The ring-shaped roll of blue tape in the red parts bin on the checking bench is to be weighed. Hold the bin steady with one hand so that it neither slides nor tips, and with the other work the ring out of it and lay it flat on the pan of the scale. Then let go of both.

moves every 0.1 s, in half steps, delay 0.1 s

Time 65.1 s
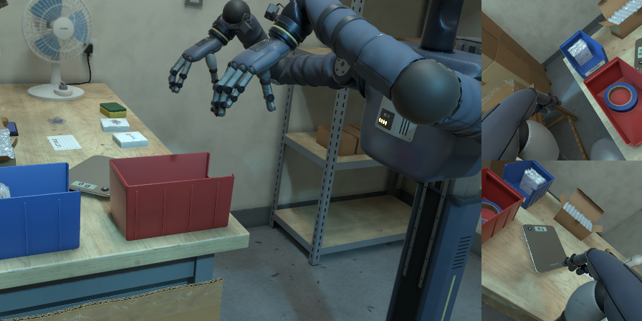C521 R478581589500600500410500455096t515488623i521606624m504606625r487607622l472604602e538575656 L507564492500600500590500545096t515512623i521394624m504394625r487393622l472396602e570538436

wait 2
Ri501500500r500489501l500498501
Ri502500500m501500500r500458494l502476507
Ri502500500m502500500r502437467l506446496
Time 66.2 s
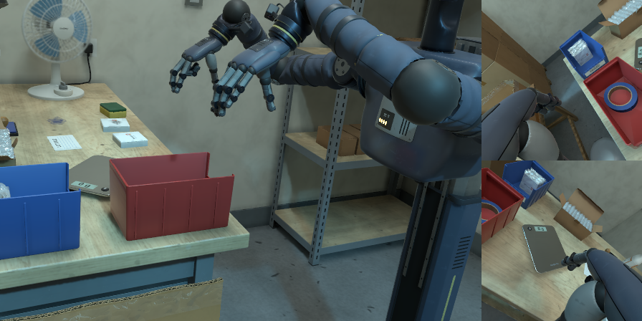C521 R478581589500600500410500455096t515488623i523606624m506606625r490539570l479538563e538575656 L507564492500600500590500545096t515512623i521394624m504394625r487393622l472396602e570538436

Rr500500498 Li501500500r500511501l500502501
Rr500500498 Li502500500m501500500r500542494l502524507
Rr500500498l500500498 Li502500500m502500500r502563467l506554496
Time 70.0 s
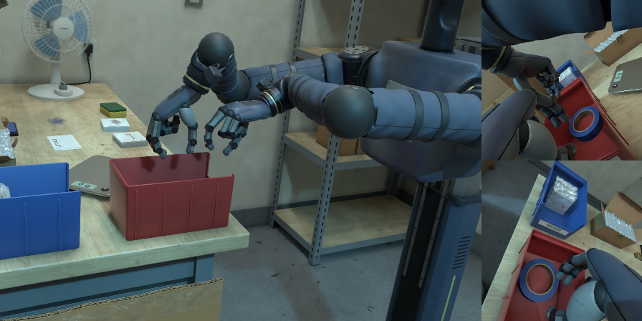C521 R475596508517598503403517486040t514520625i523574625m506575625r490540567l478539560e501577584 L497599527464591482582541541030t515476624i523431625m506430625r490460567l478461559e552557467

R498532500e500502512 L500562500e506582501
R500540500 L500564500e512588500
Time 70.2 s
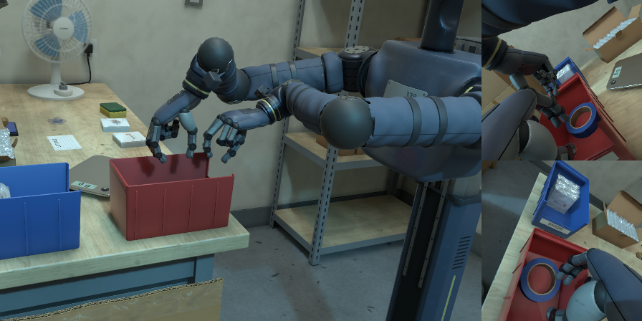C521 R475599508517599503403517485040t514520625i523574625m506575625r490540567l478539560e501576585 L496604526464591481581540542030t515476624i523431625m506430625r490460567l478461559e552563467

R500544500 L500562500t500496500i500504500m500504500e516582501
R500546500 L500554500t500495500i500505500m500505500e517570503
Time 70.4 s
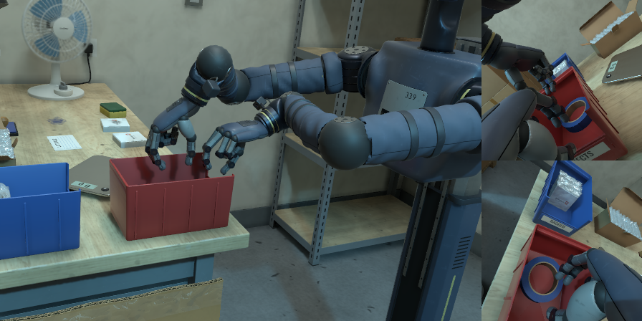C521 R475603508517598503403517486040t514520625i523574625m506575625r490540567l478539560e501578586 L496611527464591481581540542030t515476624i523431625m506430625r490460567l478461559e553573468

R500546500 L500544500i500505500m500505500e516556501
R500542500 L502534500t500496500i500505500m500505500e514542502
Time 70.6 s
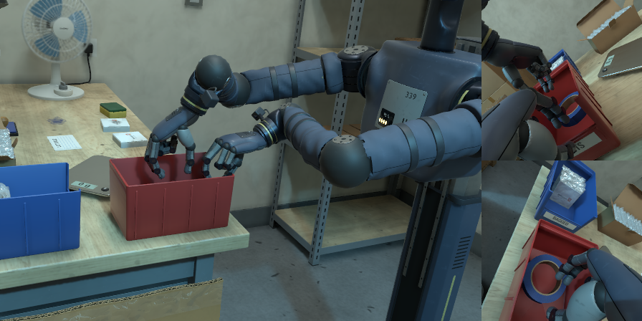C521 R475610508517598503403517485040t514520625i523574625m506575625r490540567l478539560e502581588 L496619527464591481581540542023t515472624i523435625m506434625r490460567l478461559e556584468

R500538500 L502524500t500497500i500505500m500505500e512532500
R500536500 L500512500t500497500i500505500m500505500
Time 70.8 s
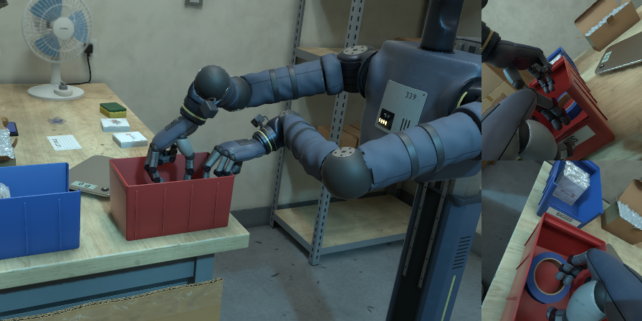C521 R474614508517598503403517485040t514520625i523574625m506575625r490540567l478539560e503583588 L496622527464591481581540542018t515471624i523438625m506437625r490460567l478461559e557587468

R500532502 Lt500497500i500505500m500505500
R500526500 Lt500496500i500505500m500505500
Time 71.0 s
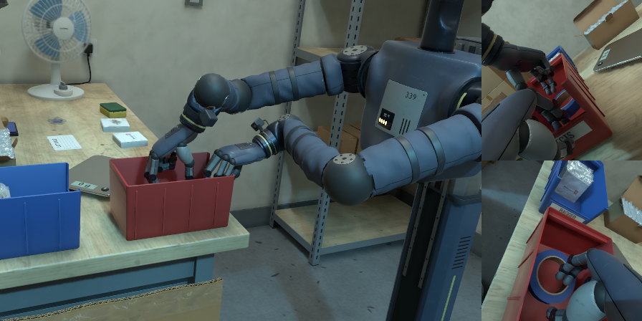C521 R474617508517598503403517485040t514520625i523574625m506575625r490540567l478539560e503584588 L496623526464591481581540542014t515469624i523440625m506439625r490460567l478461559e557588469

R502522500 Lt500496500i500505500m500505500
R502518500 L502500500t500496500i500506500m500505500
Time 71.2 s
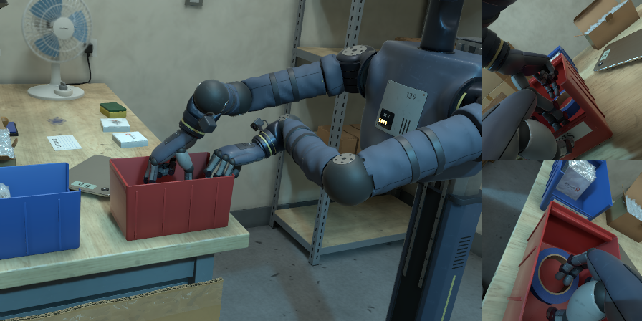C521 R474620508517598503403517486040t514520625i523574625m506575625r490540567l478539560e504586589 L496623527464591481581541542009t515467624i524443626m506442625r490460567l478461559e557588469

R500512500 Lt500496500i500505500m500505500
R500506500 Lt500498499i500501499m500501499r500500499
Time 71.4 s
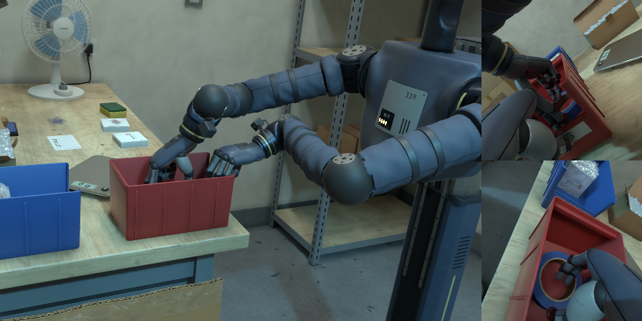C521 R475622508517598503403517486040t514520625i523574625m506575625r490540567l478539560e504587589 L496623527464591481581541542005t516465624i524446626m506446626r490460567l478461559e557588469

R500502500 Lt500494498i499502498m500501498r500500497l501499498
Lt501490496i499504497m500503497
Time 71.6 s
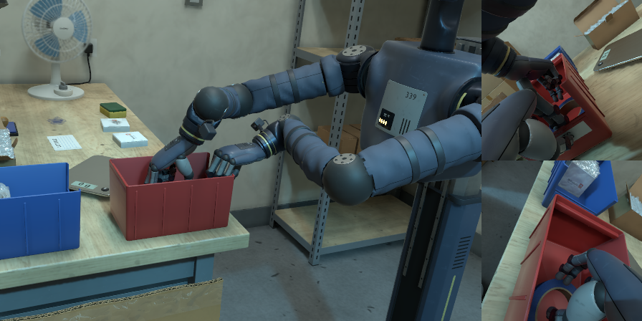C521 R474623508517598503403517486040t514520625i523574625m506575625r490540567l478539560e504587589 L496623527464591481581541542002t516465624i524448625m506447625r490460566l478461559e557588468

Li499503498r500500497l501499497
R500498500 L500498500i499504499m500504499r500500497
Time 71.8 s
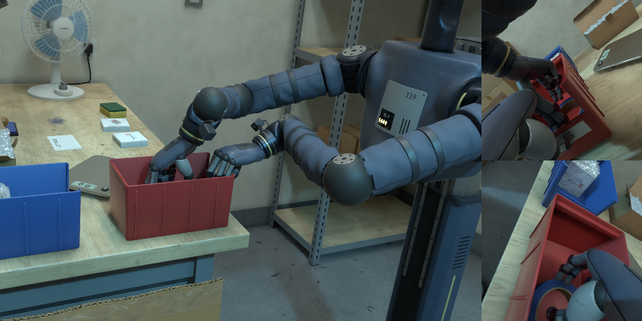C521 R474623508517598503403517486040t514520625i523574625m506575625r490540567l478539560e504587589 L496623527464591481581540542001t516463624i523448625m506447624r490460564l479461558e557588468

R498494498500494500500 Lr500500497l500500498
R493488497500486500500 Lt500492498r500500497l500500498
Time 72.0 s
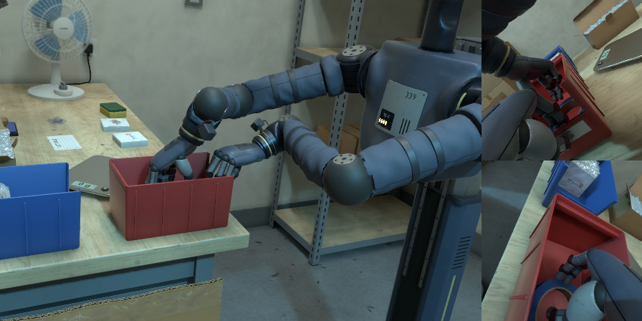C521 R474623508517598503403517486040t514520625i523574625m506575625r490540567l478539560e504587589 L496624526464591481581540542000t516463623i523448625m506447624r490460563l479460556e557588468

R490488498500478500500 Lt500491498m499504498r500500497l500500498
R490490500500472500500
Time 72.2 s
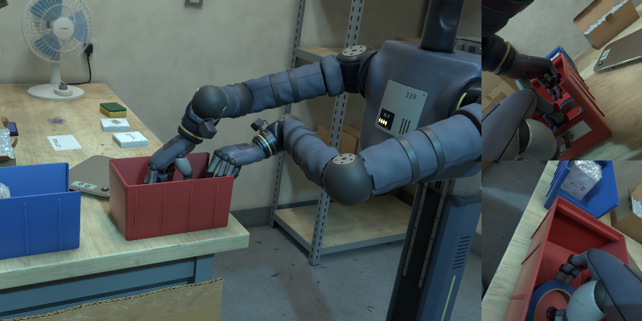C521 R474622508517598504403517481040t514520625i523574625m506575625r490540567l478539560e504586589 L496623526464591481581541542000t516463623i523448625m506448625r490460561l479460555e557588468

R488496500500468500500 Lt501490497i499505498r500499497l500499498
R488502500500466500500
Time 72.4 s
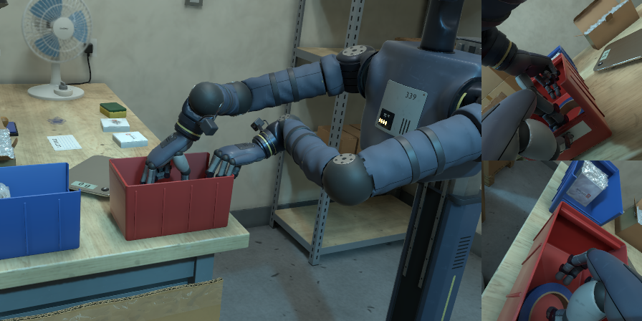C521 R472621508516598506407517468040t514520625i523574625m506575625r490540567l478539560e504585591 L496623527464591481581541542000t515463624i523448625m506448625r490460559l479460554e557588469

R490504502500468500500
R492504501498472500500 Lm500505498r499499499l500499498
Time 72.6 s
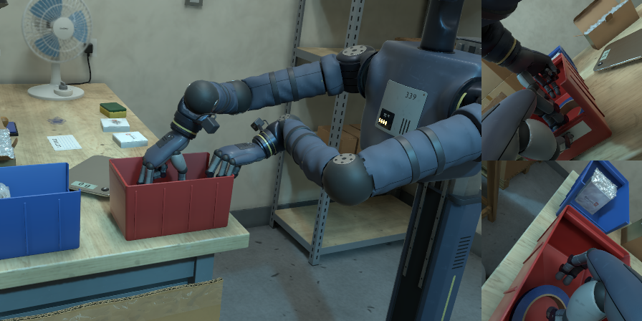C521 R471621508516598508411518459040t514520625i523574625m506575625r490540567l478539560e504585592 L496623527464591481581541542000t515463624i523448625m506448625r490459558l479459553e557588469

R492504501498476500500
R494504501500480500500
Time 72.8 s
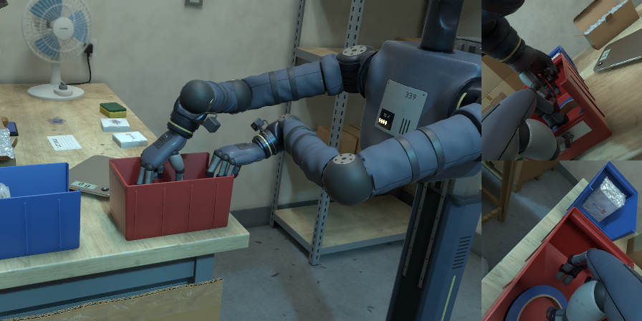C521 R470622508515598509416517449040t514520625i523574625m506575625r490540567l478539560e504585593 L496623527464591481581541542000t515463624i523448625m506448625r490459557l478459552e557588469

R496506501500486500500 Lr500499499
R496508501500490500500
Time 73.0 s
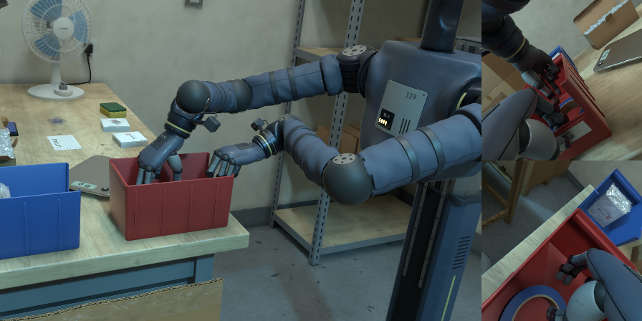C521 R469622508514598510420517442040t514520625i523574625m506575625r490540567l478539560e504585594 L496623527464591481581541542000t515463624i523448625m506448625r490458557l478458551e557588469

R498508500
hold
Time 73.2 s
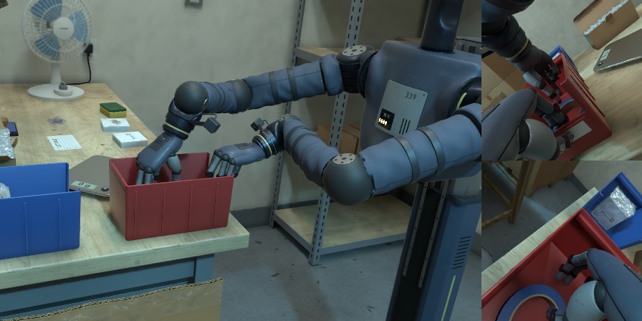C521 R469623508514598511423517439040t514520625i523574625m506575625r490540567l478539560e504585594 L496623527464591481581541542000t515463624i523448625m506448625r490458556l478458551e557588469

hold
hold
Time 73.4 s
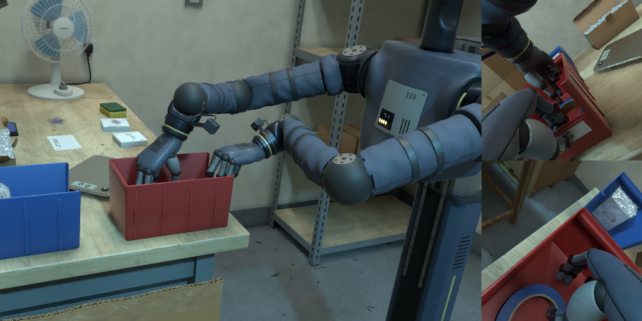C521 R469624508514598511423517439040t514520625i523574625m506575625r490540567l478539560e504585594 L496623527464591481581541542000t515463624i523448625m506448625r490458556l478458551e557588469

R502512500t501506500i500495500m500495500e501500504
R502524500e503504504
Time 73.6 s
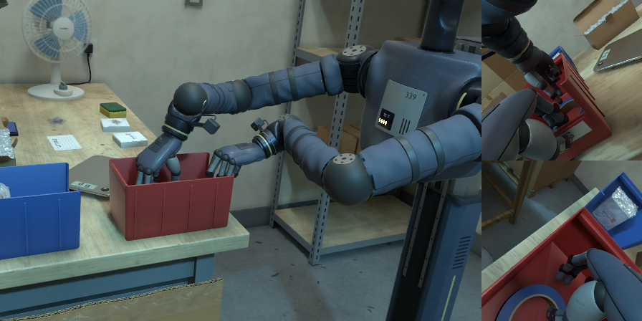C521 R469625508514598511423517439038t515521625i523573625m506574625r490540567l478539560e504585595 L496623527464591481581541542000t515463624i523448625m506448625r490458556l478458551e557588469

R502530500t500506500m500495500
R502530500t500505500i500495500m500495500
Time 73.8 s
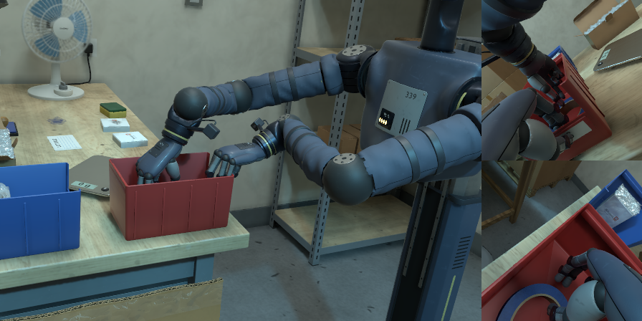C521 R469627508514598511423517439031t515524625i523570625m506570625r490540567l478539560e504586595 L496623527464591481581540542000t515463624i523448625m506448625r490458556l478458551e557588469

R502526500t500505500m500495500
R500516500t500505500i500495500m500495500
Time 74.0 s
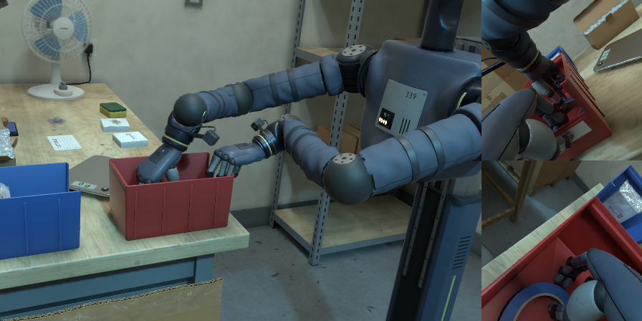C521 R469631508514598511423518439025t515527625i523568625m506568625r490540567l478539560e505587595 L496623527464591481581541542000t515463624i523448625m506448625r490458556l478458551e557588469

R500508500t500505500i500495500m500495500
Rt500504500i500495500m500495500
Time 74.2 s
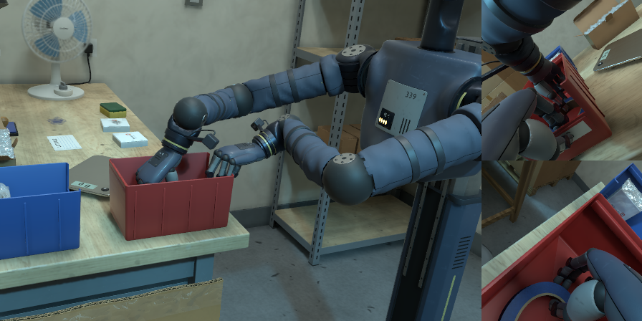C521 R469632508514598511423518439019t515530625i523565625m506564625r490540567l478539560e505588595 L496623527464591481581540542000t515463624i523448625m506448625r490458556l478458551e557588469

Rt500505500i500495500m500495500
Rt500500499i500495500m500499500
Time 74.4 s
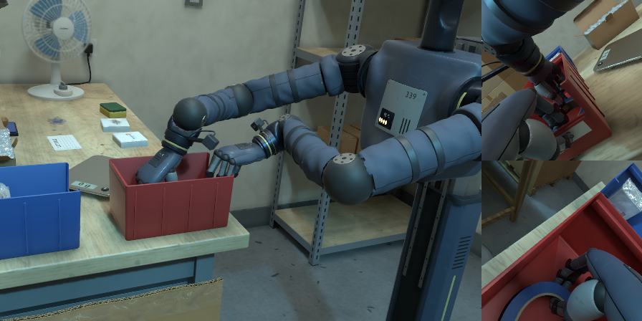C521 R469632508514598511423517439014t515532625i524561625m506562626r490540567l478539560e505588595 L496623527464591481581541542000t515463624i523448625m506448625r490458556l478458551e557588469

Rt500500499i500497500
Rt501512497i499496499m500495498r500500498l501500499
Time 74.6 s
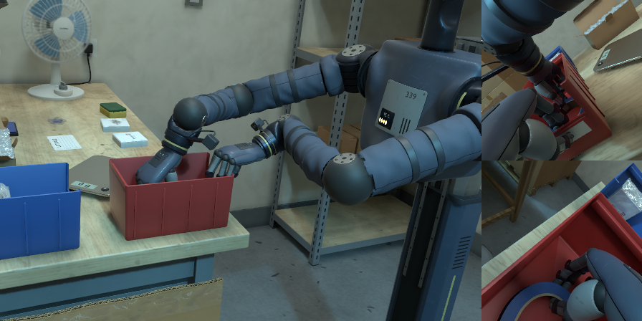C521 R469632508514598511423517439014t515531625i524560626m506561626r490540567l478539560e505588595 L496623527464591481581541542000t515463624i523448625m506448625r490458556l478458551e557588469

Rt502522493i499493497m500490496r500500497l501500497
Rt503528489i498489495m500487494
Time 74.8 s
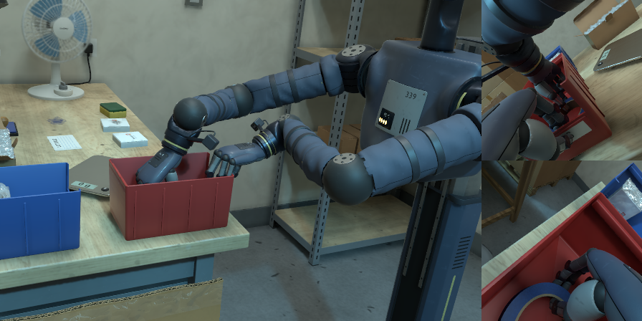C521 R469632508514598511423517439013t515533624i523560626m506561625r490540566l479539559e505588595 L496623527464591481581540542000t515463624i523448625m506448625r490458556l478458551e557588469

R500496500r500500497l501500497
R499480496500498500500t502526490i498488495m499487494r500500497
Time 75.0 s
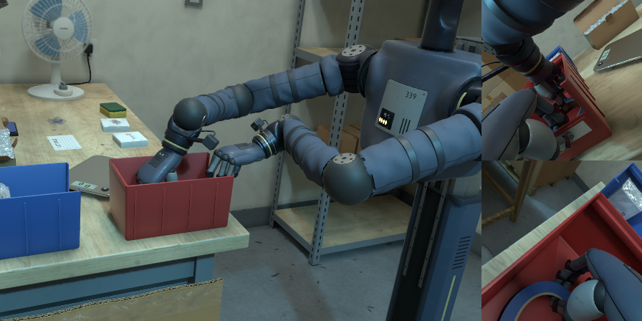C521 R469632508514598511423517439011t515534624i524560625m507561625r490540564l479539557e505588595 L496623527464591481581541542000t515463624i523448625m506448625r490458556l478458551e557588469

R495458491500494500500t502525490r500500497l500500498
R489434483500486500500r500500497l500500498
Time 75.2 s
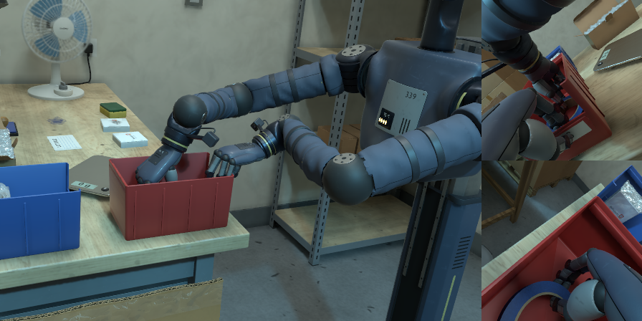C521 R469629508514598511424517438011t515534624i524560625m507561625r490540562l479539556e505588595 L496623527464591481581540542000t515463624i523448625m506448625r490458556l478458551e557588469

R484416476500480500500
R484408476500482500500r500501497l500501498
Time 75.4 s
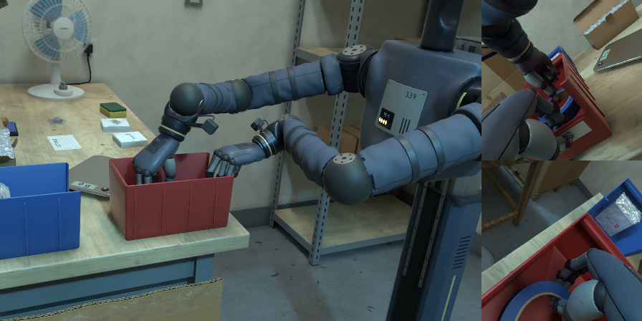C521 R467622506513599511428517433011t515534624i524560625m507560625r490540560l479540554e504585593 L496623527464591481581541542000t515463624i523448625m506448625r490458556l478458551e557588469

R489408481500486500500
R497418492500494500500e487452484 Lt501490497i499504499r500499500
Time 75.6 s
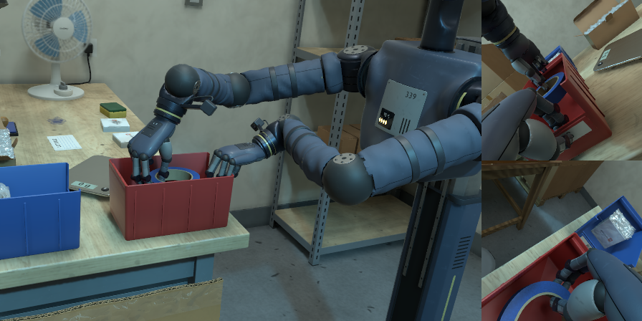C521 R465611503512599512432517429011t515534624i524560625m507560625r490540559l479540553e502580589 L496623526464591481581541542000t515463624i523448625m506448625r490458556l478458551e557588469

R502430502500504500500r500501498l500501498
R502446510500508500500
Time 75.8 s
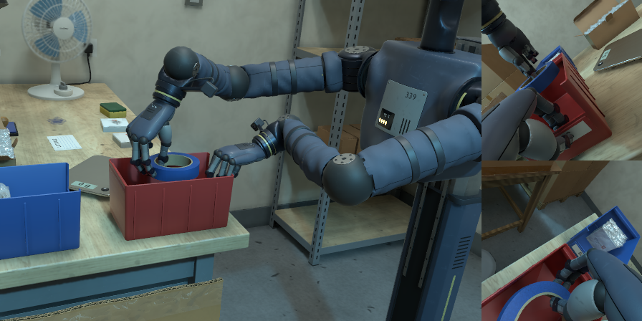C521 R465603503512599512433517428011t515534624i524560625m507560625r490541558l479541553e501575587 L496623526464591481581541542000t515463624i523448625m506448625r490457556l478458551e557588469

R502462512500508500500
R501480508t503525490r499502499
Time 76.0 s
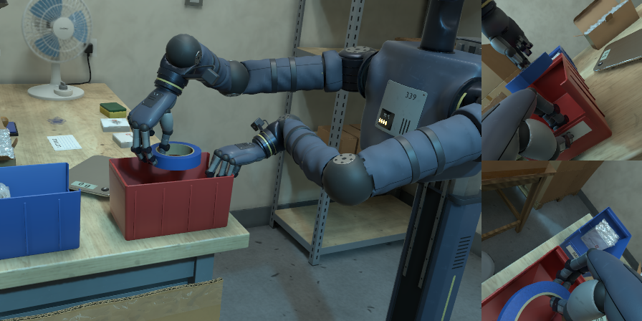C521 R465598504512599512431517430011t515534624i524560625m507560625r490541557l478541551e500572588 L496623527464591481581541542000t515463624i523448625m506448625r490457556l478458551e557588469

hold
hold
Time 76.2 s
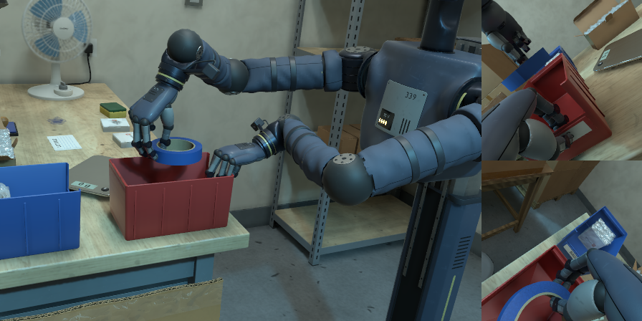C521 R465596505512599512430517431011t516534624i524560625m507560625r490542556l478541551e500571588 L496623527464591481581541542000t515463624i523448625m506448625r490457556l478458551e557588468

R486496514502500500500
R470492531502502500500
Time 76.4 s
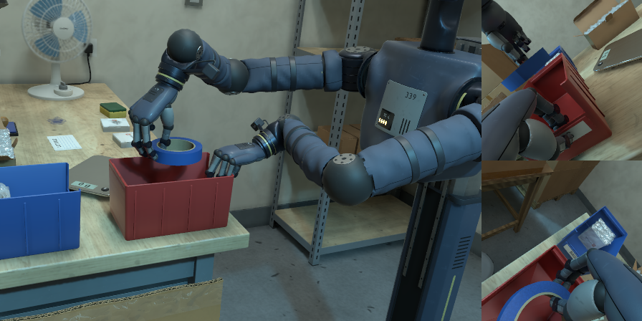C521 R465596505512599512430517431011t516534624i524560625m507560625r490543556l478541551e500571588 L496623527464591481581540542000t515463624i523448625m506448625r490457556l478458551e557588468

R455490548
R444492559500502498500
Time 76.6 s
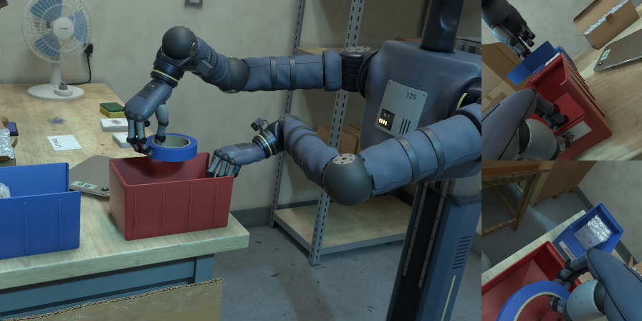C521 R461595509512598512429517432011t516534624i524560625m507560625r490543556l478541551e500570590 L496623526464591481581540542000t515463624i523448625m506448625r490457556l478458551e557588468

R437496566500504498500
R432502571502504500500
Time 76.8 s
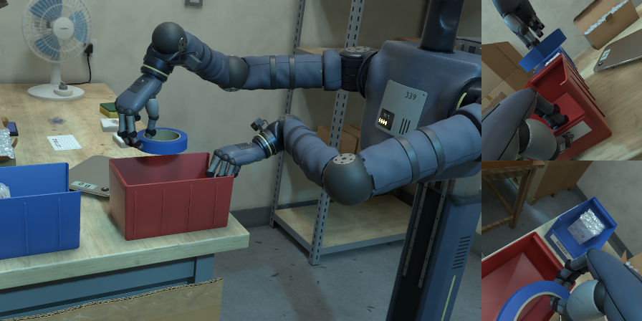C521 R454595516513598512429518432011t516534624i524560625m507560625r490543556l478541551e500569593 L496623527464591481581541542000t515463624i523448625m506448625r490457556l478458551e557588468

R434514569502504500500
R436524567
